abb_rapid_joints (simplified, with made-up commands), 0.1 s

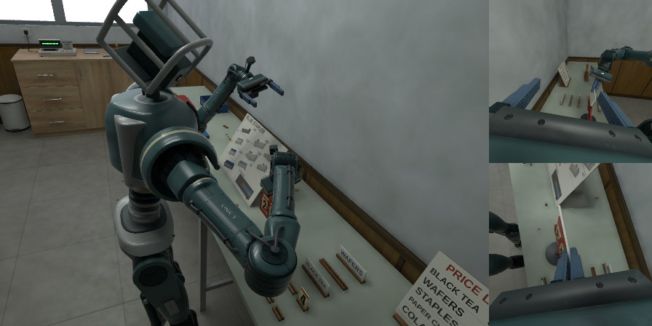R joints 53 74 -51 138 85 -64 -34, 367 -174 1099, 31 49 -81, 94 -3 34, 3. L joints 47 32 -9 114 -78 75 -36, 443 97 1312, 19 -96 -18, -96 -15 -25, 110. Torso joints 497. Base. Camera -94 -852 1658, 38 78 -50, 91 -40 7
T_ROB_R: MoveAbsJ [52.7,74.1,-50.5,137.8,84.6,-63.6,-33.7], v10, fine, tool0;
T_ROB_R: g_MoveTo 3.1;
T_ROB_L: MoveAbsJ [46.7,31.7,-9.1,113.5,-78.4,75.5,-36.1], v10, fine, tool0;
T_ROB_L: g_MoveTo 110.0;
Set_torso [496.6];
Set_base [0.0,0.0,0.0];

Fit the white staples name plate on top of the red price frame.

T_ROB_R: MoveAbsJ [52.7,73.8,-50.7,137.9,84.1,-63.9,-33.2], v20, fine, tool0;
T_ROB_R: g_MoveTo 0.0;
Set_base [-0.2,0.2,0.0];
